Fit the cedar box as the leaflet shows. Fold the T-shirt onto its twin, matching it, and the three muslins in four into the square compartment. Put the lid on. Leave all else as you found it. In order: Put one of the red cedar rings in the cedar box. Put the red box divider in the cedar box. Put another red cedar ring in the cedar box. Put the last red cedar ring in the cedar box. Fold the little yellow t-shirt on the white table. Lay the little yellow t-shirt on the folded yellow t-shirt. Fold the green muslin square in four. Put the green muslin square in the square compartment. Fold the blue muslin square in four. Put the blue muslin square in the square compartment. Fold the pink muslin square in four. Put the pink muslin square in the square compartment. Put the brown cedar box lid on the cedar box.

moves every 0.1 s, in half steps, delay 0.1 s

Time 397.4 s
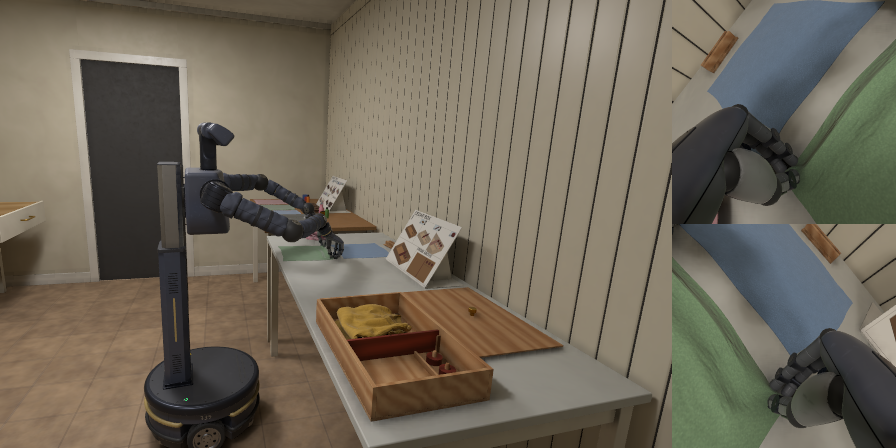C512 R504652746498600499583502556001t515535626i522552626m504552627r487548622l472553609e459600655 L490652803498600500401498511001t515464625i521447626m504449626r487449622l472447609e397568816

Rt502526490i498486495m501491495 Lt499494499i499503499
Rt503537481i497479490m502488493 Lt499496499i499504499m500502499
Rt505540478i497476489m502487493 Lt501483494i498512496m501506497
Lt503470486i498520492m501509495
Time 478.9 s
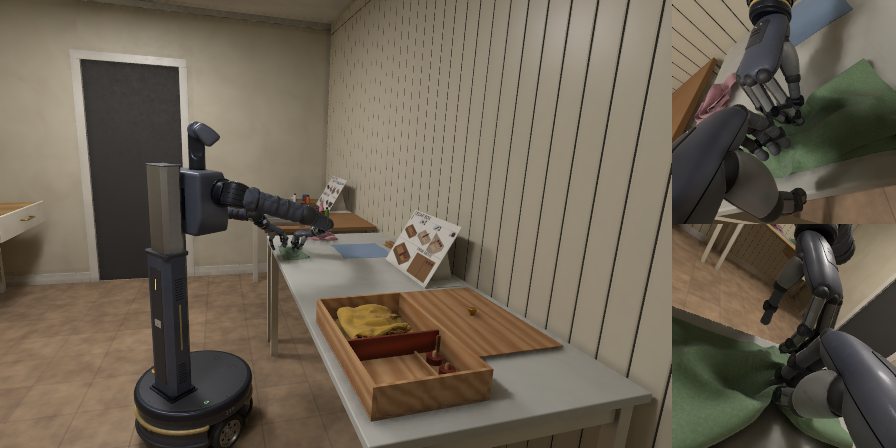C512 R452651765466594506407466516000t516543625i523554627m505550626r487547622l472549609e472590691 L431646761513599508415515449047t515484624i521423625m504423625r488422622l472420609e338606792

R477502493499500497500 L470498490505500493500
R483502495 L474498489505500493500
R486500497499500497500 L480498492502500494500
R488500497 L484498496502500496500
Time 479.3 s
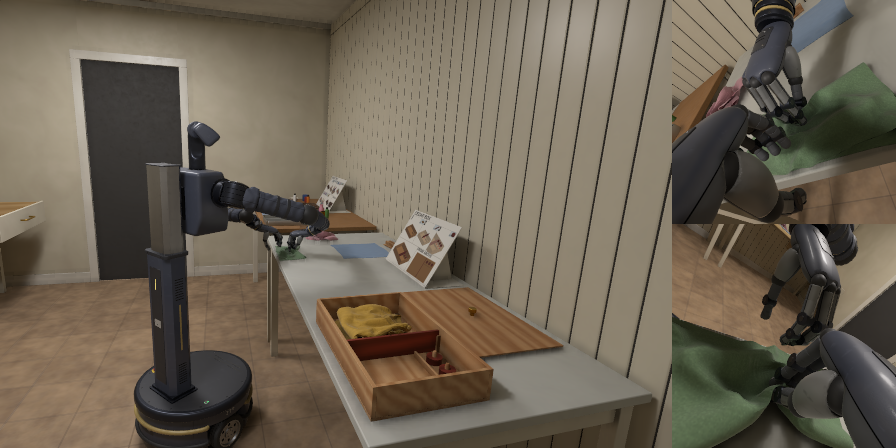C512 R448651763469595505407468516000t516543625i523554627m505550626r487547622l472549609e473589688 L424646758520597512417523450047t515484624i521423625m504423625r488422622l472420609e332608793

R494502498501500498500 L490500498
R498502499 L496500498
hold
hold
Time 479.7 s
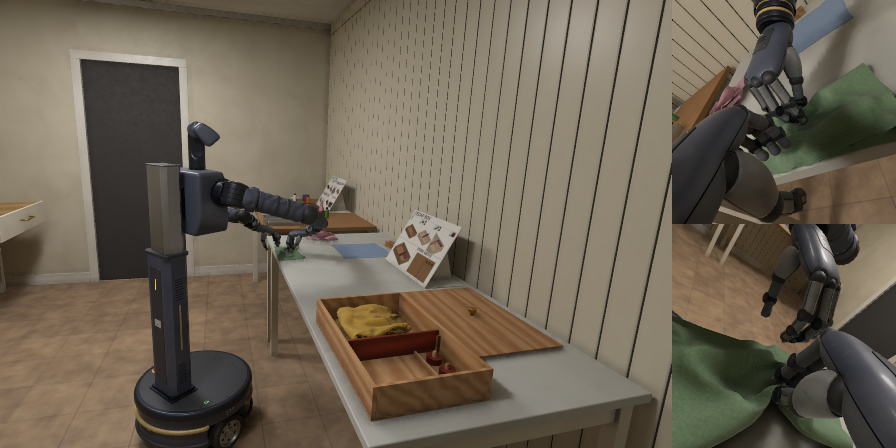C512 R447651763470595506406469516000t516543625i523554627m505550626r487547622l472549609e474588687 L423645758520597512417524450047t515484624i521423625m504423625r488422622l472420609e331609793

hold
L502504501
R498500499499500502500 L506508502500502500500
L509512504500504500500
R500502500500500504500 L511516505500506500500
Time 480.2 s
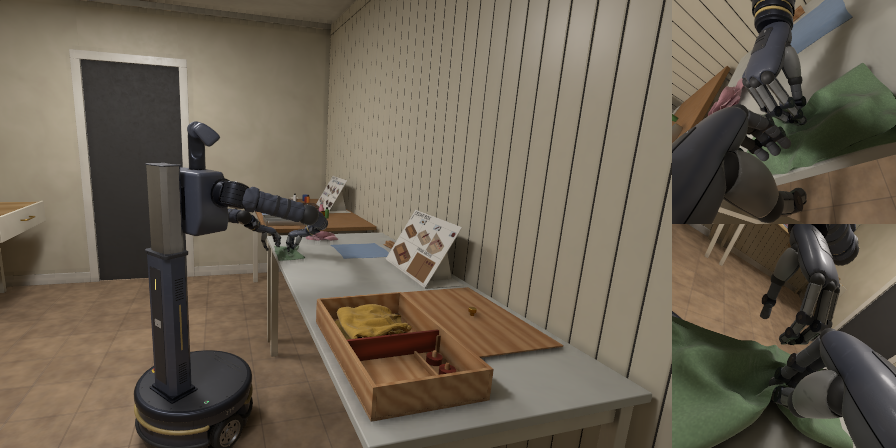C512 R447651763469595505406469516000t516543625i523554627m505550626r487547622l472549609e474589687 L424647758520597512416524451047t515484624i521423625m504423625r488422622l472420609e331609793

L511516505499506502500
R500500500500500504500 L512516503499504502500
R500500500 L510514502500502500500
R500502500501500503500 L504516502500502500500
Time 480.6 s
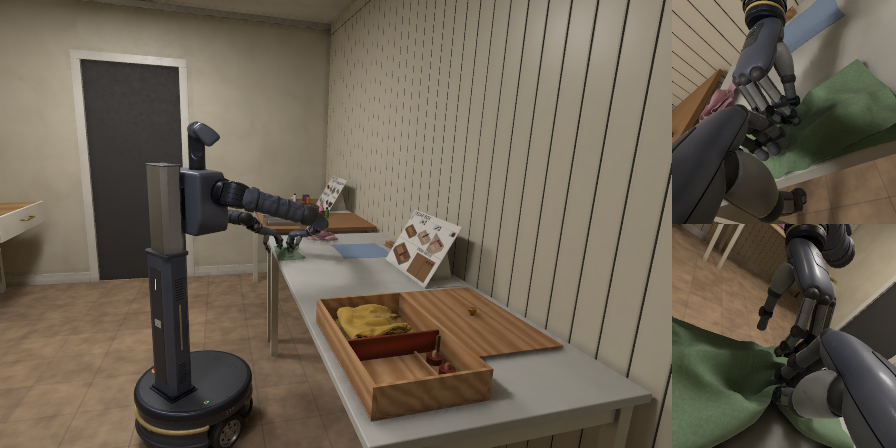C512 R447651763466594506408466516000t516543625i523554627m505550626r487547622l472549609e473590688 L426650759520597511414523454047t515484624i521423625m504423625r488422622l472420609e331610793

R500502500500500504500 L502514501
R500500500500500504500 L500512500e500500500
R500500500501500503500 L500510500
R500502500 L499506502
